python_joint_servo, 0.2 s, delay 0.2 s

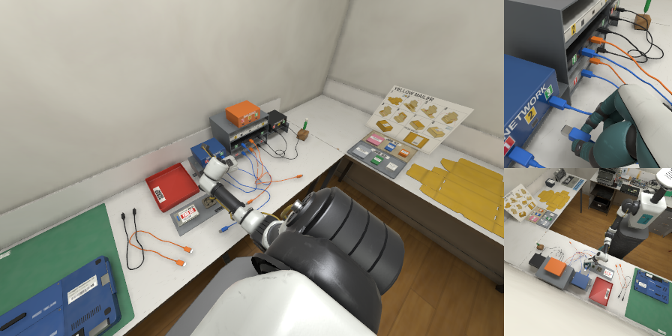R joints 14 10 82 -30 -72 111, 526 -411 114, 55 -2 -84, -10 -99 -5, 2, tips 19 35 125, 16 58 125, 7 46 63, -10 43 56, -22 42 50. Torso joints 448. Base. Head -50 48. Camera 42 -64 748, 43 -51 -75, -77 -64 0
arm.servo_j([0.246, 0.177, 1.436, -0.517, -1.256, 1.935])
arm.gripper.move(0.002)
arm.move_thumb(0.019, 0.035, 0.125)
arm.move_index(0.016, 0.058, 0.125)
arm.move_middle(0.007, 0.046, 0.063)
arm.move_ring(-0.010, 0.043, 0.056)
arm.move_little(-0.022, 0.042, 0.050)
torso.move(0.448)
base.move(0.000, 0.000, 0.000)
head.move(-0.871, 0.838)

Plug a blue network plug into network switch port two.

arm.servo_j([0.381, 0.119, 1.152, -0.717, -1.179, 2.182])
arm.gripper.move(0.000)
arm.move_thumb(0.016, 0.051, 0.119)
arm.move_index(0.019, 0.041, 0.119)
arm.move_middle(0.007, 0.045, 0.062)
arm.move_little(-0.022, 0.042, 0.051)
head.move(-0.868, 0.839)
